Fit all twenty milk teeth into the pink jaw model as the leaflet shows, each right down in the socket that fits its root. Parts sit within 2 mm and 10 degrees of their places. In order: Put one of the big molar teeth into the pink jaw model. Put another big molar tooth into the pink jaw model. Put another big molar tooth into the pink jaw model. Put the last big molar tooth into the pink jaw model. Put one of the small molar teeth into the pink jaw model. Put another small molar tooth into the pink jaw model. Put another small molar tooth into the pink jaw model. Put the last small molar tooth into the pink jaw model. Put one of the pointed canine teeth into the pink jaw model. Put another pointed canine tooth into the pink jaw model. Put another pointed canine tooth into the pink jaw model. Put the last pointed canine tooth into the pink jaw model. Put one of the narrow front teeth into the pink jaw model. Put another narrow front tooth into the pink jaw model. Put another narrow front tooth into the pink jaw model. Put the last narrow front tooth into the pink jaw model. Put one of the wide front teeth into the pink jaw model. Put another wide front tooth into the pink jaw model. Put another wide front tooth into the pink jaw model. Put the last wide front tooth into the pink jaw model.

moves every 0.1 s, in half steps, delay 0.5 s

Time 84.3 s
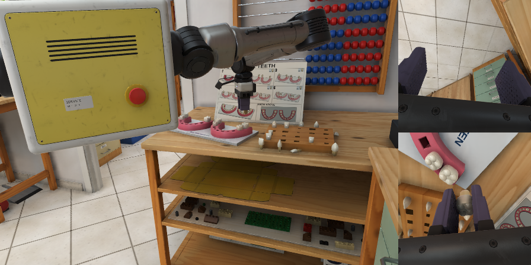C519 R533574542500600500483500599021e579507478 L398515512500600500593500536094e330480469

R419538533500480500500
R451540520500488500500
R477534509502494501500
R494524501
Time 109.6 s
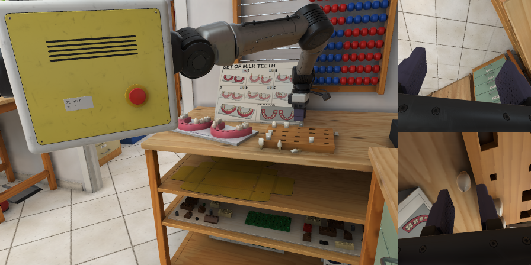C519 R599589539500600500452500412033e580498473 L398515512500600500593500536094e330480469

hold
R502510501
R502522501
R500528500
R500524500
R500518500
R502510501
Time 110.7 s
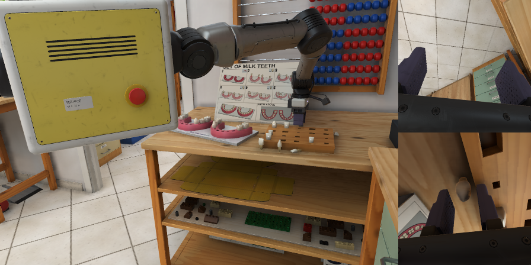C519 R599595539500600500452499412033e580502475 L398515512500600500593500536094e330480469

hold
hold
hold
hold
hold
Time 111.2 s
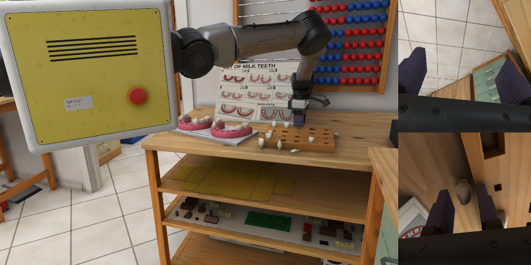C519 R599595539500600500452500412033e580502475 L398515512500600500593500536094e330480469

hold
R500478500501500498493
R497452501
R487422506500494500500
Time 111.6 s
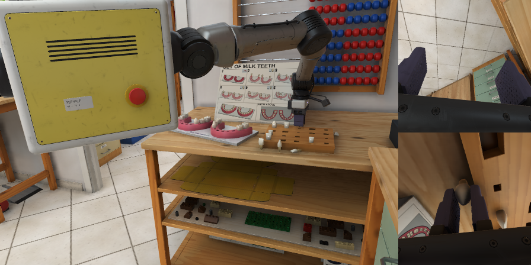C519 R599595539500600500452500412018e580502475 L398515512500600500593500536094e330480469

R466410508499484502500
R429424518499468502500
R395452524499454502500
R372480531499444502500
R362494531500440500500
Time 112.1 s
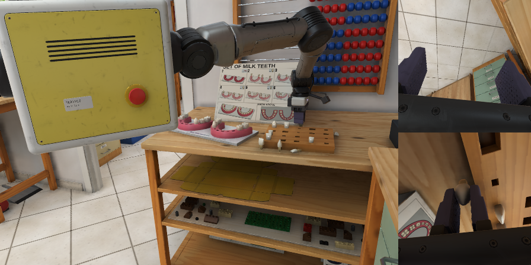C519 R598589539501600500453500412018e580496472 L398515512500600500593500536094e330480469

R358502533502438501500
R358502533502438501500
R358500533499436502500
R360500535500436500500
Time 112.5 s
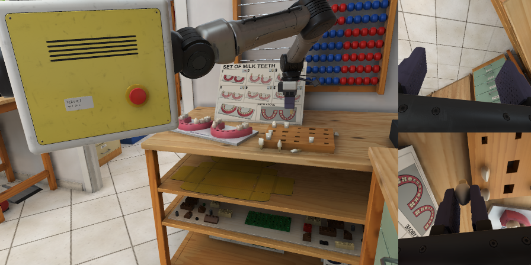C519 R582575543500600500477500403018e580492471 L398515512500600500593500536094e330480469

R360500535500438500500e461612563
R358502533500438500500e444608571
R357500535500438500500
R358502533500438500500
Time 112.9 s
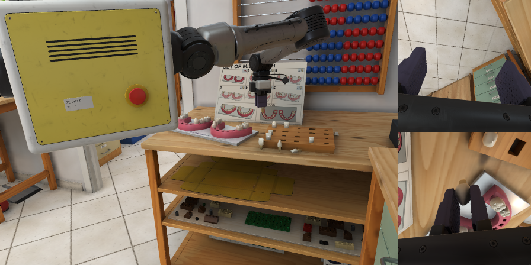C519 R553575551500600500521500402018e579506479 L398515512500600500593500536094e330480469

R360502535500438500500
R360504535500438500500
R361514533500438500500
R365524531500440500500
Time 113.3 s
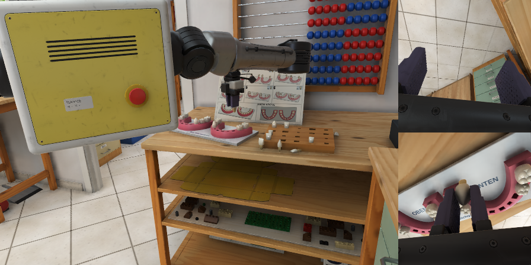C519 R523575558500600500563500422018e568529493 L398515512500600500593500536094e330480469

R384532527500448500500
R412534521502460501500
R449528512502476501500
R478520505
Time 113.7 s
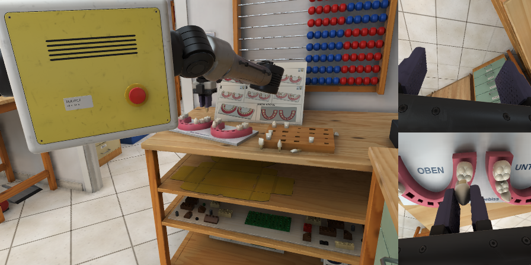C519 R494575566501600500590499457018e547542509 L398515512500600500593500536094e330480469

R496510502500498500500
hold
hold
hold
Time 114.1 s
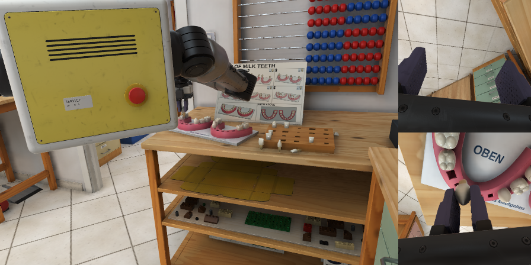C519 R472581571501600500600499491018e531546517 L398515512500600500593500536094e330480469

R501500498
hold
R501506498
R501514498502500501500
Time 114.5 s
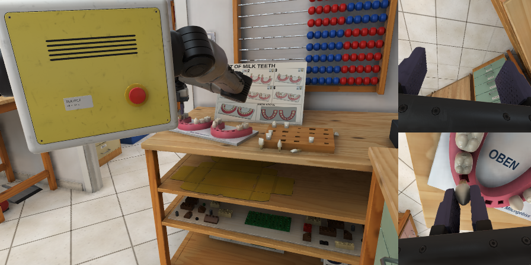C519 R471583572501600500600499493018e530547517 L398515512500600500593500536094e330480469

R501522498
R501526498
R500524500
R500520500
R500514500
